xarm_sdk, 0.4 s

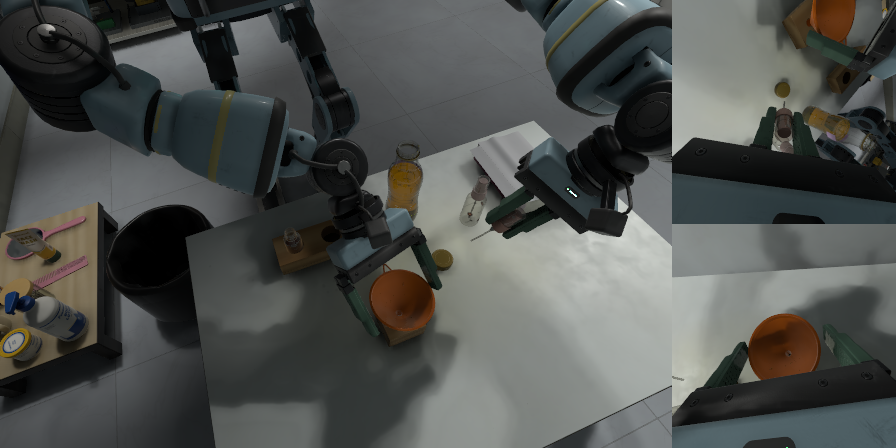R 702 24 91, 69 17 -71, 25 -97 1, 103. L 659 201 128, -23 -45 -86, -73 -51 46, 23. Base. Camera 862 -95 565, -56 14 -82, 35 93 -8
right.set_servo_cartesian([702.0, 24.0, 90.6, 179.5, -44.9, 14.6])
right.set_gripper_position(795)
left.set_servo_cartesian([659.5, 201.5, 127.7, 152.1, -12.0, -48.9])
left.set_gripper_position(176)
base.move(0.0, 0.0, 0.0)

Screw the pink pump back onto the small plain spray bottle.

right.set_servo_cartesian([692.4, 22.0, 101.6, 179.5, -44.8, 14.6])
right.set_gripper_position(805)
left.set_servo_cartesian([659.5, 201.5, 127.9, 152.2, -11.9, -48.8])
left.set_gripper_position(100)
base.move(-0.2, 0.1, 0.0)
